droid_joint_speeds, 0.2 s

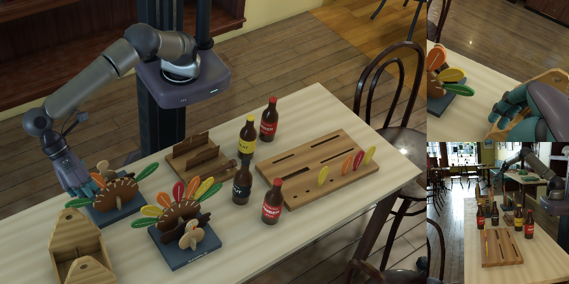R joints 49 52 -30 58 64 84 -80, 440 -456 228, -2 28 -96, 100 6 0, 20, tips 16 29 124, 24 64 125, 6 64 125, -10 40 65, -22 39 60. Torso joints 622. Base. Camera 1368 -656 1401, -58 36 -73, 48 88 5

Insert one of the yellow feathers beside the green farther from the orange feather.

[-0.40, -0.35, 0.00, 0.44, -0.08, -0.08, 0.24, 0.79, 0.000, 0.000, 0.000, 0.000, 0.000, 0.000, 0.005, 0.000, 0.000, 0.000, 0.000, 0.000, 0.000, 0.000, 0.000, -0.001, 0.000, 0.000, 0.00]
